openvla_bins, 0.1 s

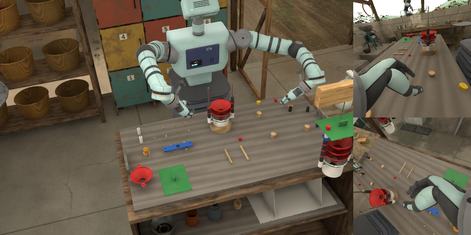R 58 -45 1696, 39 -15 91, 42 91 -3, 18, tips 13 24 105, 20 54 105, 5 55 105. L 544 -83 1963, -38 42 82, 67 -49 56, 18, tips 13 -18 105, 13 -61 105, 6 -36 62. Base. Camera 1306, -8 -78 -62

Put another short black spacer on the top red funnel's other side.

128 128 128 128 128 128 58 128 128 128 128 128 128 128 128 128 142 132 135 128 131 130 56 128 128 128 128 128 128 128 128 128 128 128 128
